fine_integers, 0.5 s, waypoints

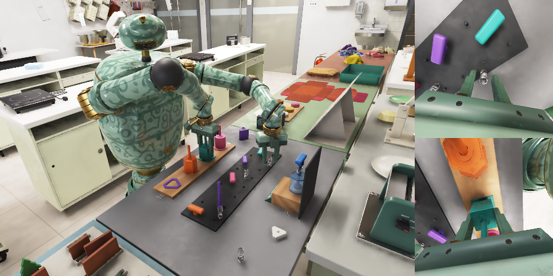R 326 59 62, 0 0 -100, -100 1 0, 44. L 578 149 39, 0 0 -100, 76 65 0, 35. Base. Camera 917 -719 616, -53 71 -46, 82 58 -5
32618,5878,6185,-22052,22358,14,4388,57807,14861,3918,13138,28525,16,3513,0,0,0

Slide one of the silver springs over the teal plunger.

32635,5852,6627,-22062,22357,1,5788,57765,14826,3961,13066,28568,4,1013,-1,-8,-1
